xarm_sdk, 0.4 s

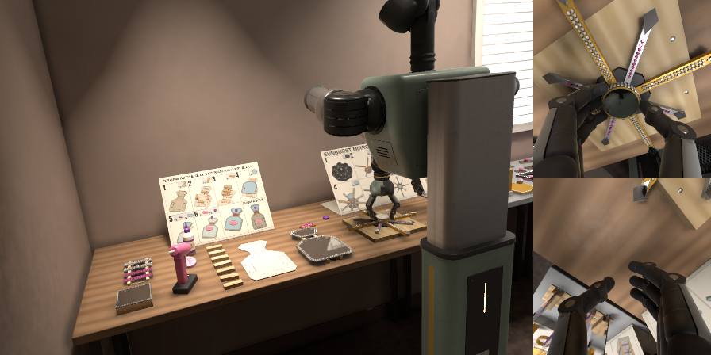R 429 -341 87, -1 1 -100, 70 71 0, 21, tips 0 -20 145, 23 18 146, 0 18 146, -23 19 147. L 370 -85 49, 0 1 -100, -53 -85 0, 52, tips 0 34 145, 23 -29 146, 0 -36 147, -23 -27 146. Base. Camera -827 753 605, 92 -29 -25, -32 -94 -10
right.set_servo_cartesian([429.4, -341.1, 86.7, 180.0, -0.5, 135.2])
right.set_gripper_position(140)
right.move_thumb(0.0, -20.0, 144.6)
right.move_index(23.0, 18.1, 146.4)
right.move_middle(0.0, 18.5, 146.1)
right.move_ring(-23.0, 18.6, 146.7)
left.set_servo_cartesian([370.2, -84.7, 48.7, -179.9, 0.4, -32.2])
left.set_gripper_position(349)
left.move_thumb(0.0, 33.8, 145.0)
left.move_index(23.0, -28.6, 146.3)
left.move_middle(0.0, -35.7, 146.5)
left.move_ring(-23.0, -27.5, 146.1)
base.move(0.0, 0.0, 0.0)

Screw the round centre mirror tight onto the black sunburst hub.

right.set_servo_cartesian([429.4, -341.0, 86.0, 180.0, -0.5, 135.2])
right.set_gripper_position(141)
right.move_thumb(0.0, -20.7, 144.7)
right.move_index(23.0, 18.2, 146.3)
right.move_middle(0.0, 18.6, 146.0)
right.move_ring(-23.0, 18.5, 146.7)
left.set_servo_cartesian([369.4, -81.8, 47.5, -180.0, 0.5, -79.6])
left.set_gripper_position(249)
left.move_thumb(0.0, 17.4, 141.4)
left.move_index(23.0, -22.8, 145.2)
left.move_middle(0.0, -19.8, 143.6)
left.move_ring(-23.0, -22.8, 145.1)
